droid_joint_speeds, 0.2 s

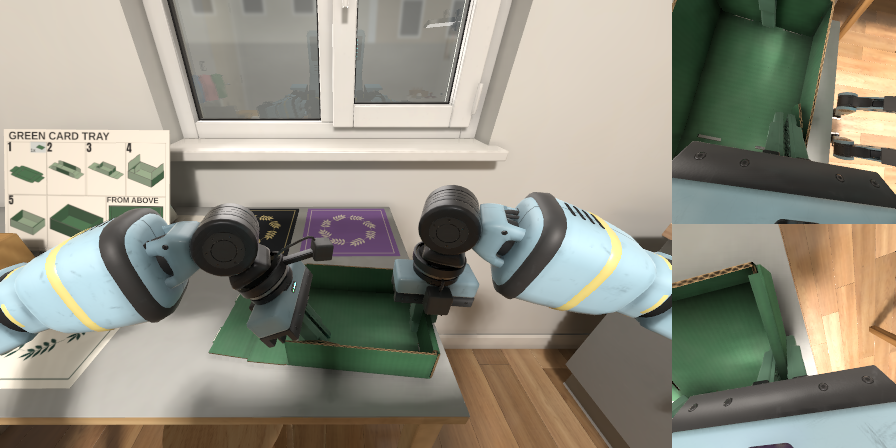R joints 119 33 -77 101 86 -100 72, 532 -144 802, 1 0 -100, -9 -100 0, 9. L joints 118 33 -77 107 96 -72 -22, 492 23 823, -3 -50 -86, -100 8 -1, 4. Torso joints 251. Base. Head 0 31. Camera 249 0 1174, 85 0 -52, 0 -100 0

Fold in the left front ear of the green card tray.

[0.00, 0.00, 0.00, 0.00, 0.00, 0.00, 0.00, 0.93, 0.00, 0.01, 0.01, -0.05, 0.02, -0.02, -0.05, 0.93, 0.000, 0.000, 0.000, 0.00, 0.00, 0.00]
